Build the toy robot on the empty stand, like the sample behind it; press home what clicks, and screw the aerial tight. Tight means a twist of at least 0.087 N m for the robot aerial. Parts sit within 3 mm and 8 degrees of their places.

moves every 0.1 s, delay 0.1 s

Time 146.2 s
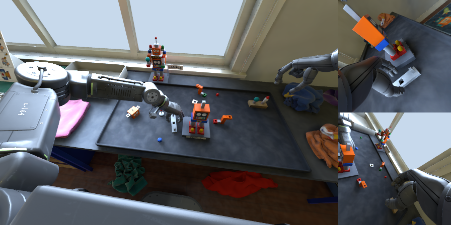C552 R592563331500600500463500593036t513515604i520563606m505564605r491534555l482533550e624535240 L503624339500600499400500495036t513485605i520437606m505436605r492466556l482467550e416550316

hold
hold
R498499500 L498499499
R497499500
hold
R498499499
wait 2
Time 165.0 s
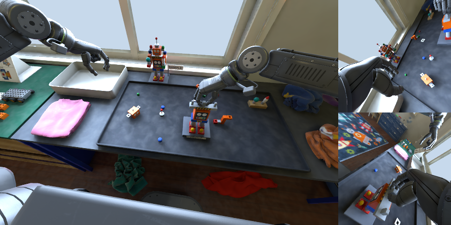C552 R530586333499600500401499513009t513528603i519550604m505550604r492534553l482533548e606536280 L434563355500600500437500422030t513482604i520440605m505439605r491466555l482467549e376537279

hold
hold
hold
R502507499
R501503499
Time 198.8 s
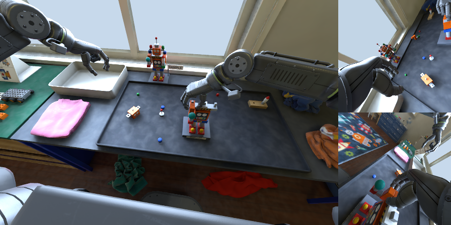C552 R519586329499600499401499513026t513520605i520558606m505558606r492535550l482534546e602540284 L434563355500600500437500422030t513482604i520440605m505439605r491466555l482467549e376537278

R500493499r500500503l500500503
R502485499i500501500m500501500r500500503l500500502
R511476499500504500500t500498500i500503500m500503500r500500502
R525470499500510500500
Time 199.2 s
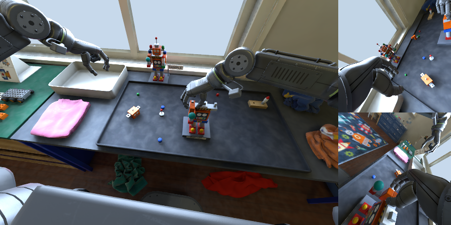C552 R519583329499600499401499514027t513520605i520559606m505559606r492534554l482533549e602539284 L434563355500600500437500422030t513482604i520440605m505439605r491466555l482467549e376537278

R545467500500518500500r500500501l501500501
R563465501500525500500e534486456
R576467501500531499500r500499501e537489447
R583469501500534499500e535491443
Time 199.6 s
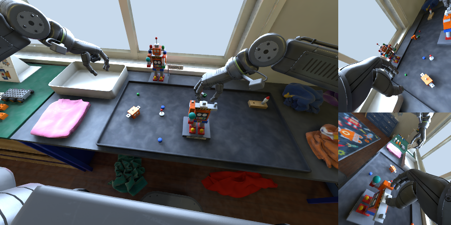C552 R535573329499600499407499536030t513518605i520561606m505561606r492534555l482533550e612535272 L434564355500600500437500422030t513482604i520440605m505439605r491466555l482467549e376537278

R586472502500536499500e531497443
R588475502500537499500e526500445
R589479502500538499500e521504449
R590482502500538499500e517506453
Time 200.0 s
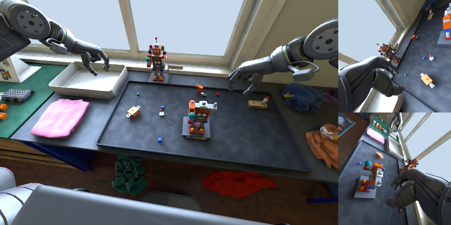C552 R561565330499600500427499568031t513518605i520561606m505561606r492534556l482533550e620534255 L434563355500600500437500422030t513482604i520440605m505439605r491466555l482467549e376537278

R583487501500535499500e512506462
R574492501500531499500
R557499501500524499500
R541504501500517499500
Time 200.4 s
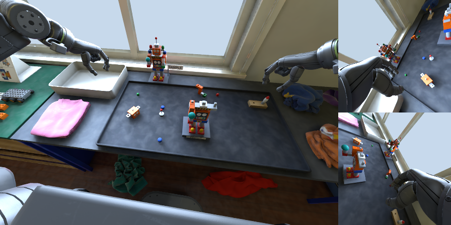C552 R585561331499600500454499589031t513518605i520561606m505561606r492534556l482533550e623536244 L434563355500600500437500422030t513482604i520440605m505439605r491466555l482467549e376537278

R525506500500510499500
R514506500500506499500
hold
hold
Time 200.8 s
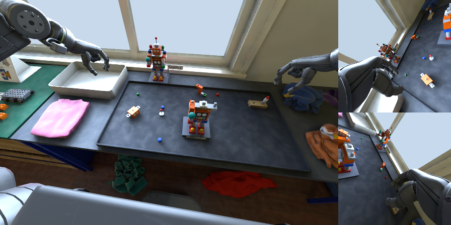C552 R592563331500600500463500593031t513518605i520561606m505561606r492534556l482533550e624537241 L434563355500600500437500422030t513482604i520440605m505439605r491466555l482467549e376537278

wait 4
R499499499
hold
hold
B500500498
B501499491
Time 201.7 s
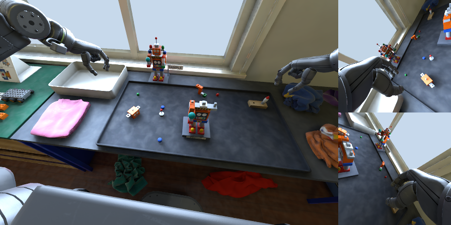C552 R592563331500600500463500593031t513518605i520561606m505561606r492534556l482533550e624537241 L434563355500600500437500422030t513482604i520440605m505439605r491466555l482467549e376537278

B501497479
B502495466
B503493455
B504491445
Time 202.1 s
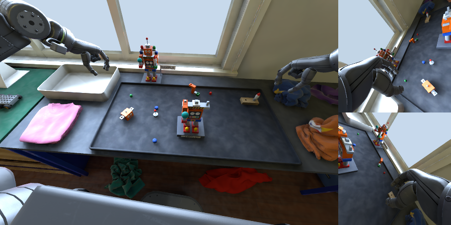C552 R592563331500600500463500593031t513518605i520561606m505561606r492534556l482533550e624537241 L434563355500600500437500422030t513482604i520440605m505439605r491466555l482467549e376537278

B504490436
B503489429
B502488422
B501487418
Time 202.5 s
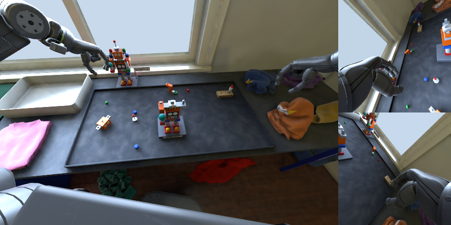C553 R593563329501600499463501593031t513518605i520561606m505561606r492534556l482533550e627538236 L435565353500600499438499422030t513482604i520440605m505439605r491466555l482467549e379537274

B502487416
B502486417
B502485422
B500484427
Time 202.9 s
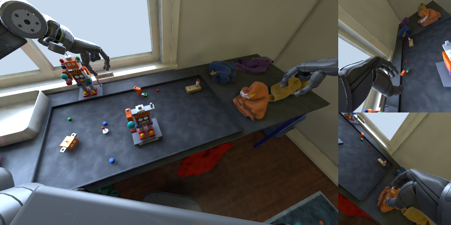C553 R595563326500600500463500593031t513518605i520561606m505561606r492534556l482533550e629539231 L437563350500600500438500422030t513482604i520440605m505439605r491466555l482467549e380536272

B498481430
B495480437
B493481447
B490482458
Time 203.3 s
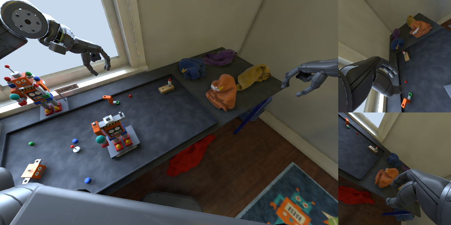C553 R596563326500600500463500593031t513518605i520561606m505561606r492534556l482533550e629540230 L438563350500600500438500422030t513482604i520440605m505439605r491466555l482467549e380536272

B488484470
B487486482
hold
hold
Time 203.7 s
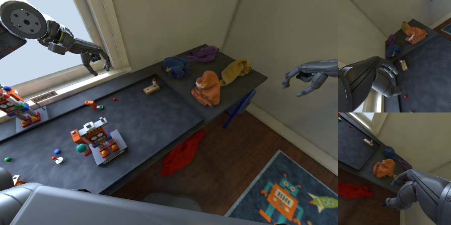C553 R595563324500600500463500593031t513518605i520561606m505561606r492534556l482533550e629540227 L437564348500600500438499422030t513482604i520440605m505439605r491466555l482467549e379536268

hold
hold
hold
hold
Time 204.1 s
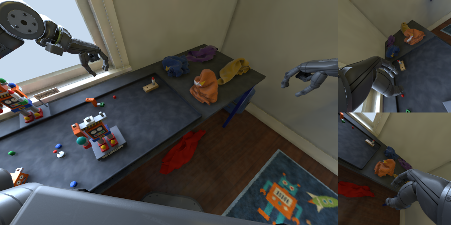C553 R595562326501600500463500593031t513518605i520561606m505561606r492534556l482533550e630539231 L437563349500600500438500422030t513482604i520440605m505439605r491466555l482467549e380537271

L507500500
hold
hold
hold
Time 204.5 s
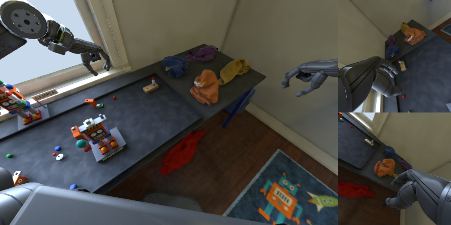C553 R595564325500600500463500593031t513518605i520561606m505561606r492534556l482533550e628540228 L437563349500600500438500422030t513482604i520440605m505439605r491466555l482467549e378537269

hold
hold
hold
hold
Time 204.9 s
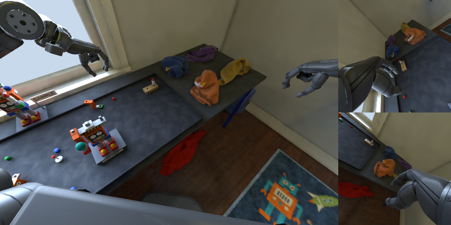C553 R595563324500600500463500593031t513518605i520561606m505561606r492534556l482533550e629540228 L437563348500600500438500422030t513482604i520440605m505439605r491466555l482467549e379537268

R501502498 L497503499500498500500 B500500500
L491507501500495500500
L479519505500489500500
R500501499 L469532508500484500500
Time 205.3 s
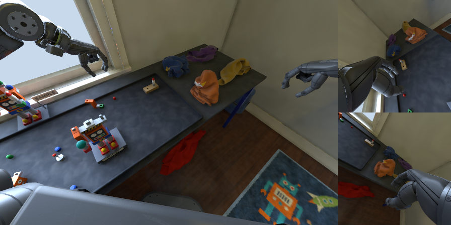C553 R594563324500600500463500593031t513518605i520561606m505561606r492534556l482533550e629540228 L434565349500600500441500419030t513482604i520440605m505439605r491466555l482467549e378538267

L460545510500480500500
L454555511500477500500
L450562512500475500500
L450566512500475500500
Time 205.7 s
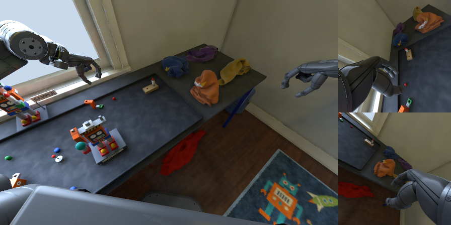C553 R594563324500600500463500593031t513518605i520561606m505561606r492534556l482533550e629540228 L421580353500600500461500408030t513482604i520440605m505439605r491466555l482467549e375543262

L451568512500475501500
L452569512500476501500
L457565510500478501500
L464557508500481501500
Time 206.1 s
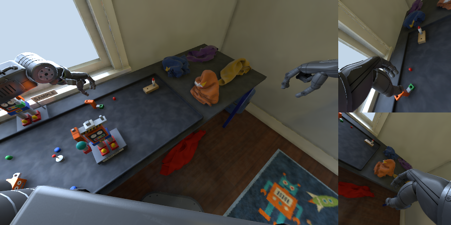C553 R594563324500600500463500593031t513518605i520561606m505561606r492534556l482533550e629540228 L405601358500600500486500401030t513482604i520440605m505439605r491466555l482467549e375546260

L474546504500486500500
L483534502500490500500
L491523500
L496514499
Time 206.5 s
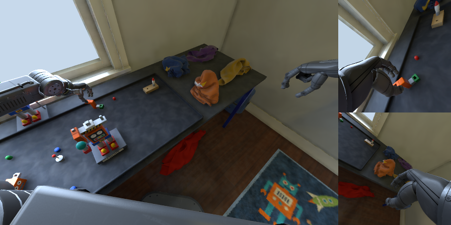C553 R594563324500600500463500593031t513518605i520561606m505561606r492534556l482533550e629540228 L398613360500600500499500400030t513482604i520440605m505439605r491466555l482467549e375548262

hold
L502503497
hold
hold
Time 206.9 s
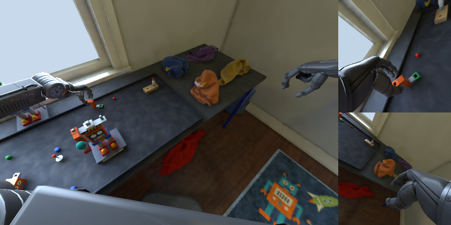C553 R594563324500600500463500593031t513518605i520561606m505561606r492534556l482533550e629540228 L397615361500600500500500400030t513482604i520440605m505439605r491466555l482467549e376548263

hold
hold
L503501497
hold
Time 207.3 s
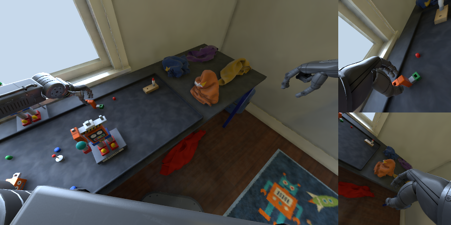C553 R594563324500600500463500593031t513518605i520561606m505561606r492534556l482533550e629540228 L397615361500600500500500400030t513482604i520440605m505439605r491466555l482467549e376548263

hold
hold
L503505498e509499525
L502509498499499500500
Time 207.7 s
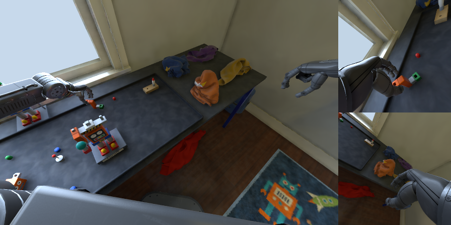C553 R594563324500600500463500593031t513518605i520561606m505561606r492534556l482533550e629540228 L397615361500600500500500400030t513482604i520440605m505439605r491466555l482467549e376548263

L502513498
L502514497t500497500i500502500m500502500
L503511496t500495500i500504500m500504500
Lm500504500
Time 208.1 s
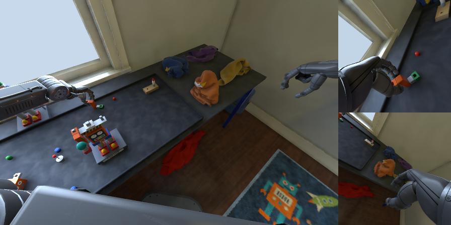C553 R594564324500600500463500593031t513518605i520561606m505561606r492534556l482533550e629540228 L397619361500600500501500400026t513480604i520441605m505441605r491466555l482467549e376548265

Lt500496500i500504500m500504500
Lt500496500i500504500m500504500
Lt500496500i500504500m500504500
Lt500496500i500504500m500504500
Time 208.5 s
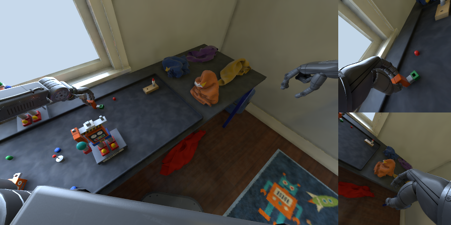C553 R594564324500600500463500593031t513518605i520561606m505561606r492534556l482533550e629540228 L397620362500600500501500400017t513475604i520446605m505446605r491466555l482467549e376548265

Lt500501500i500504500m500505500
Lt500496499i500501500m500501500
Lt501489497i499503499m500503498r500500498l500500499
Lt502481494i499505498m500505497l500500498
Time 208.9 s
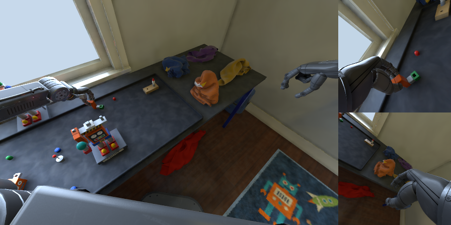C553 R594564324500600500463500593031t513518605i520561606m505561606r492534556l482533550e629540228 L397620362500600500501500400015t513475604i520447605m505447605r491466555l482467549e376548265

Li499507497m500507496r500500497
L503500496t501483494i499509497m499509496l501500498
L506494496500503500500r500500498l501499498
L511487495500507500500r500500498
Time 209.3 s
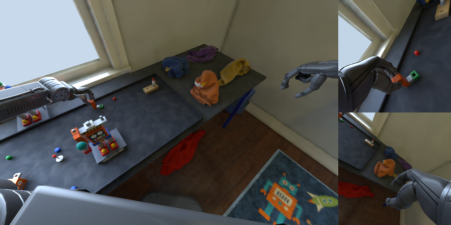C553 R594564324500600500463500593031t513518605i520561606m505561606r492534556l482533550e629540228 L397620362500600500500500400013t513473604i520447605m505447605r491466552l482466547e376548265

L525482491500518500500r500500498l500500498
L541481487499531500500
L558483483499545500500r500500498l500500498
L570486480499555500500
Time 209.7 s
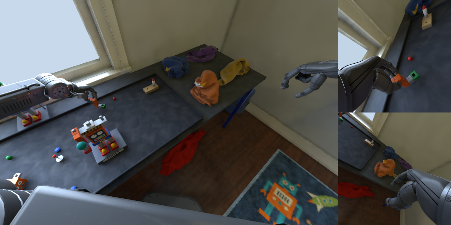C553 R594564324500600500463500593031t513518605i520561606m505561606r492534556l482533550e629540228 L406614359500600500475500403013t513473604i520447605m505447605r492466550l482466545e376548264

L578490479500562500500
L582493478500565500500m500508497r500499498l500499499e521501547
L583497478500566499500e528502555
L583499479500566499500e535504561
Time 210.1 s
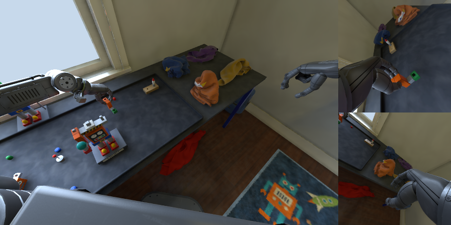C553 R594563324500600500463500593031t513518605i520561606m505561606r492534556l482533550e629540228 L429612354498600500421499439013t513473604i520447605m505447605r492465548l482465543e379547272

L583502478500566499500e543508566
L582506478499565499500e551512568
L576510479499560499500e556515566
L566514482499552499500
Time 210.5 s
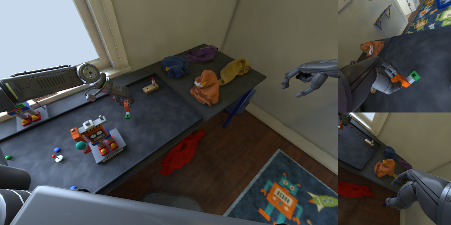C553 R594563324500600500463500593031t513518605i520561606m505561606r492534556l482533550e629540228 L453613348499600500400499503013t513473604i520447605m505447605r492465547l482465543e390547288

L549517485499538499500
L532517489500526500500
L518514492500514500500
L509510495500507500500
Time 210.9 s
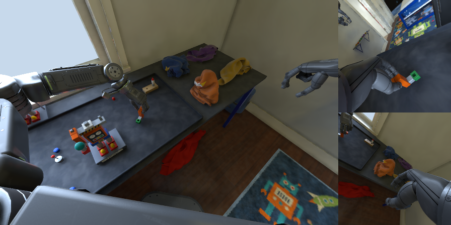C553 R593563324500600500463500593031t513518605i520561606m505561606r492534556l482533550e628539227 L465617344500600500407500537013t513473604i520447605m505447605r492465547l482465543e399550297

L504506497500503500500
L502504498
L501503498
hold
